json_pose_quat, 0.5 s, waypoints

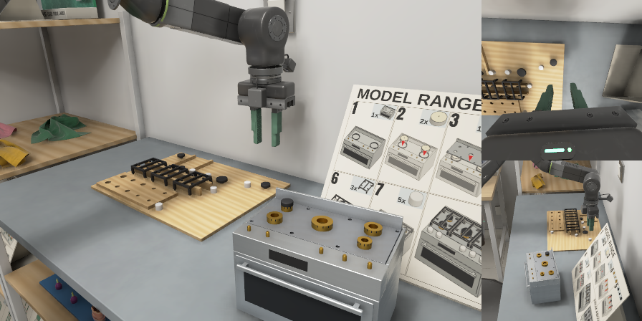R 691 -299 144, 0 0 -100, -5 -100 0, 33. Base. Camera 5 -650 393, 80 49 -36, 51 -86 -4
{"arm": {"position": [0.691, -0.299, 0.144], "rotation": [0.000, 1.000, -0.026, -0.002], "gripper": 0.033}, "base": [0.000, 0.000, 0.000]}

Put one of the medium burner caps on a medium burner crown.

{"arm": {"position": [0.725, -0.279, 0.066], "rotation": [0.000, 1.000, -0.026, 0.000]}}
